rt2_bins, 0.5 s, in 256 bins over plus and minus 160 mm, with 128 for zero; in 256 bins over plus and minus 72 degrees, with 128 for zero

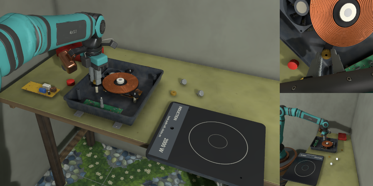R 670 366 59, 0 1 -100, 1 -100 -1, 23. Base. Camera 175 -365 639, 57 56 -59, 71 -70 1

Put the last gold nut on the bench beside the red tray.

0 128 128 128 128 128 143 255 128 128 128
